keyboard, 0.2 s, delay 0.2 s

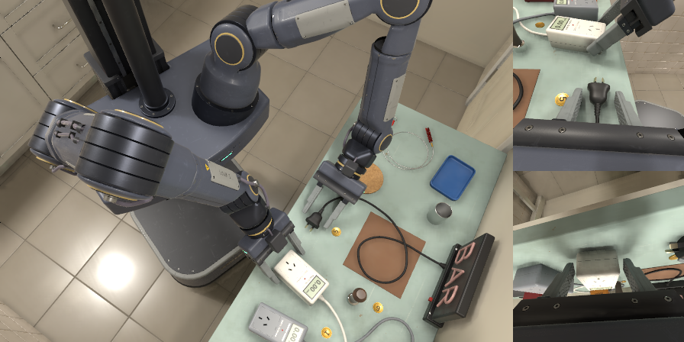R 65 857 190, 47 76 -44, 68 0 73, 75. L 142 868 305, -50 57 -65, -79 0 61, 50. Base. Camera 884, 0 90 44, 100 0 0

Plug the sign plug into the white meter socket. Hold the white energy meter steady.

R> x25 L> f1 x40
